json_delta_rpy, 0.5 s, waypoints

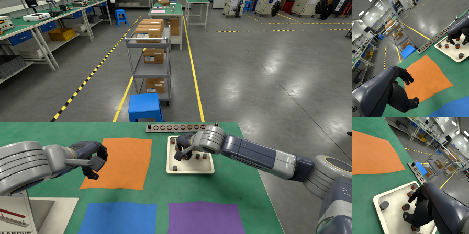R 487 -34 46, -1 0 -100, 85 53 0, 15, tips 15 25 124, 16 68 125, 6 44 74, -10 40 66, -21 39 60. L 357 241 173, 0 0 -100, -100 0 0, 42, tips 15 -18 125, 23 -75 125, 6 -75 125, -10 -40 66, -21 -39 60. Base. Head 0 43. Camera 116 1 611, 73 0 -68, 0 -100 0

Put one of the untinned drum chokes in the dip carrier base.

{"right": {"position": {"x": 8.8, "y": -0.3, "z": -0.5}, "rotation": {"roll": 0.0, "pitch": 0.1, "yaw": -2.1}, "thumb": {"thumb_x": 0.1, "thumb_y": 0.1, "thumb_z": 0.4}, "index": {"index_x": -0.1, "index_y": 0.4, "index_z": 0.0}, "middle": {"middle_x": -0.1, "middle_y": -0.1, "middle_z": -0.1}, "little": {"little_x": 0.2, "little_y": 0.0, "little_z": 0.1}}, "left": {"position": {"x": -0.1, "y": -0.2, "z": 0.1}, "rotation": {"roll": 0.1, "pitch": 0.0, "yaw": 0.0}, "thumb": {"thumb_x": -0.1, "thumb_y": -0.1, "thumb_z": 0.0}, "index": {"index_x": 0.0, "index_y": 0.1, "index_z": 0.0}, "middle": {"middle_x": 0.0, "middle_y": 0.4, "middle_z": 0.1}, "ring": {"ring_x": 0.0, "ring_y": 0.0, "ring_z": -0.1}, "little": {"little_x": 0.2, "little_y": 0.0, "little_z": 0.1}}, "head": {"pan": 0.1, "tilt": 0.0}}
